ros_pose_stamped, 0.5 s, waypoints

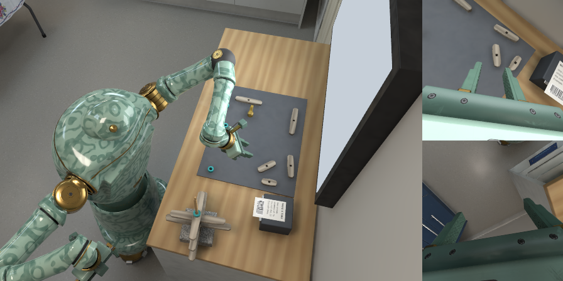R 338 -366 121, 0 0 -100, 9 100 0, 110. L 552 242 154, 47 45 -76, 68 -73 -2, 40. Base. Camera 770 -401 1239, -28 47 -84, 87 49 -1
right_pose: {position: {x: 0.3380, y: -0.3664, z: 0.1212}, orientation: {x: -0.045, y: -0.999, z: 0.000, w: 0.000}}
right_gripper: {position: 0.1100}
left_pose: {position: {x: 0.5523, y: 0.2420, z: 0.1545}, orientation: {x: -0.874, y: -0.340, z: -0.321, w: 0.134}}
left_gripper: {position: 0.0402}
base: {forward: 0.0000, left: 0.0000, turn_left: 0.000}

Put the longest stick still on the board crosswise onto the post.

right_pose: {position: {x: 0.3380, y: -0.3666, z: 0.1210}, orientation: {x: -0.045, y: -0.999, z: 0.000, w: 0.000}}
left_pose: {position: {x: 0.5989, y: 0.4053, z: 0.1284}, orientation: {x: -0.749, y: -0.586, z: -0.239, w: 0.196}}
